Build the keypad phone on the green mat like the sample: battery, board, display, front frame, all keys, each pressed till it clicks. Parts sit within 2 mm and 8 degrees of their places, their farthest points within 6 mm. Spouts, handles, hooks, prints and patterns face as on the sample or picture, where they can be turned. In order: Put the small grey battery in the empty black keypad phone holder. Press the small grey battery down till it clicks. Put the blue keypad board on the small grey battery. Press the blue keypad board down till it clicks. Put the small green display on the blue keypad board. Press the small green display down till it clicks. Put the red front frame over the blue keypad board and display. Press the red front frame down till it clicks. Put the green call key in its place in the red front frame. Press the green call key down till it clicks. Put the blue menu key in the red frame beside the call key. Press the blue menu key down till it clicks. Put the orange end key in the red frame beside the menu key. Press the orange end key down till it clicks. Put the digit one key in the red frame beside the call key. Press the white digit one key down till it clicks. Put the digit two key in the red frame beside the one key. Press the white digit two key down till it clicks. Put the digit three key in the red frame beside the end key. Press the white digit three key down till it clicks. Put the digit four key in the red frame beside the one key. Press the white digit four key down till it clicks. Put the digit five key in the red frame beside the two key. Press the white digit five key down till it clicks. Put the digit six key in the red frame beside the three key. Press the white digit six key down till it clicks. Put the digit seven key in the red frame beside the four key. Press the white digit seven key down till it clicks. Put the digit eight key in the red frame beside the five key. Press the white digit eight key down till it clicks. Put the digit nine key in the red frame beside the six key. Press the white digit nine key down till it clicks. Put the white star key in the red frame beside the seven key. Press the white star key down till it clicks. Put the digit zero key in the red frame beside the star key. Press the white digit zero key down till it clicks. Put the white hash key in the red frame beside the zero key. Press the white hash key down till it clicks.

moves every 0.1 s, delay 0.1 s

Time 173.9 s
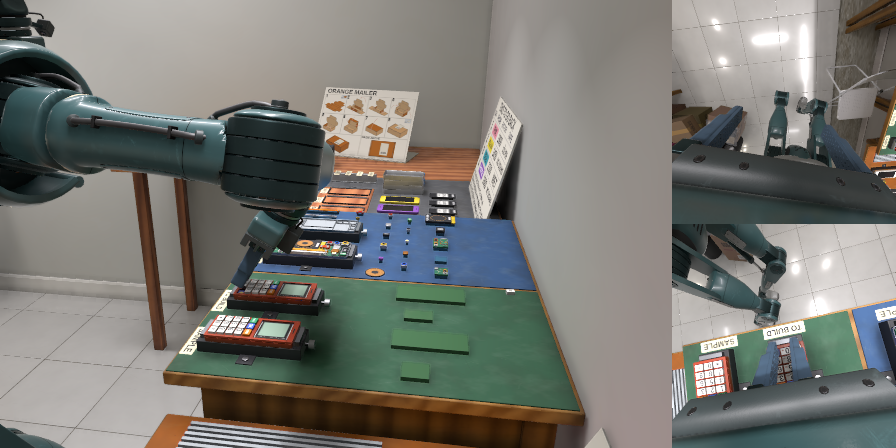C520 R463601453450586507514500599014e486535376 L359546510500600500589500454110e287504527

hold
hold
R500502500
R499504500
R499506500
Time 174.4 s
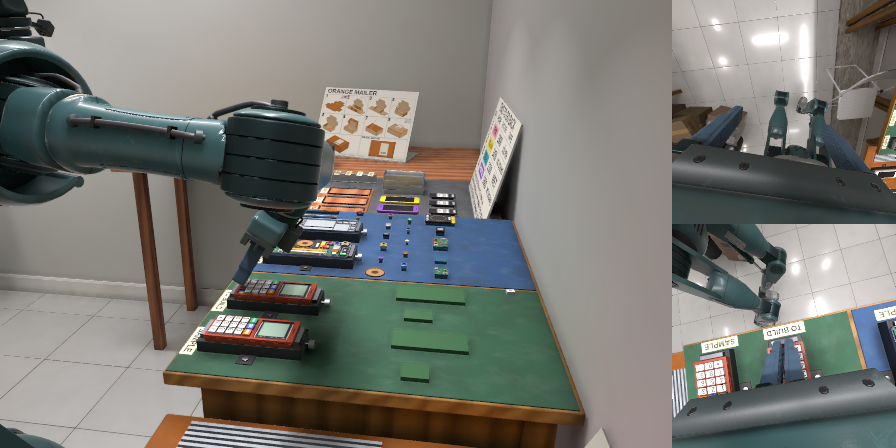C520 R463601453450586507514500599005e486535376 L359546510500600500589500454110e287504527

R498508500
R498510500
R499510500
R498510501
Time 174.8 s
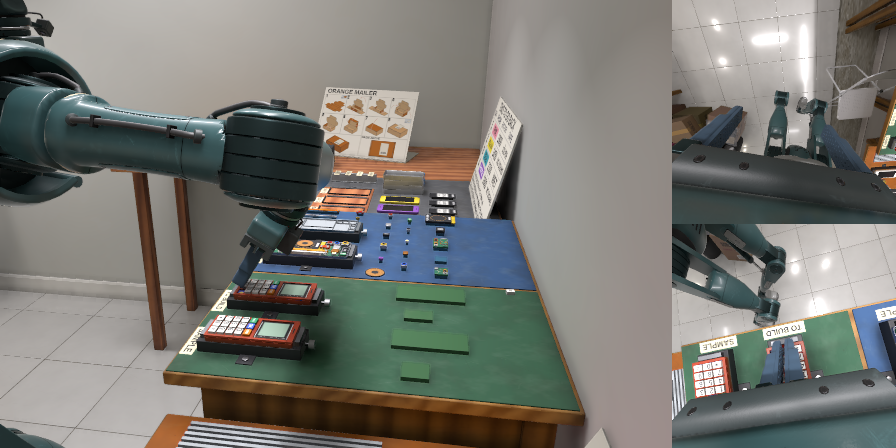C520 R463602453450586508515500599005e486535376 L359546510500600500589500454110e287504527

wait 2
R500504500
R502497500500501499500
R510492501500508497500
R520490503499516494514
